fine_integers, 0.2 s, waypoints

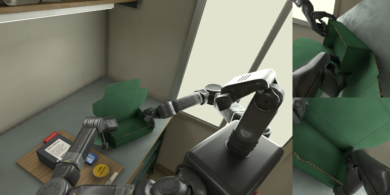R 465 -92 899, 4 -7 -100, 100 -4 4, 49, tips 10 4 123, 12 94 123, 5 43 75, -10 40 66, -22 39 60. L 542 126 888, 53 -3 -85, 5 100 0, 0, tips 19 -37 107, 22 -51 109, 7 -45 63, -10 -43 56, -22 -42 50. Base. Camera -60 447 1621, 59 -56 -58, -60 -79 14
46507,-9229,89873,22071,21274,-307,4900,966,434,12316,1168,9379,12274,546,4288,7489,-1013,4017,6594,-2152,3888,5980,54207,12554,88752,674,25811,-242,0,1910,-3710,10682,2207,-5089,10914,661,-4458,6265,-983,-4281,5581,-2191,-4182,5043,0,0,0

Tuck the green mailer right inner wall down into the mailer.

46409,-9197,88862,22571,21589,-645,4230,1271,1175,12370,1171,9337,12328,539,4381,7890,-1018,4036,6588,-2127,3890,5981,54432,12585,89335,620,25883,-237,0,1794,-3572,10668,1914,-5209,10872,661,-4463,6260,-994,-4303,5575,-2155,-4185,5033,3,8,4
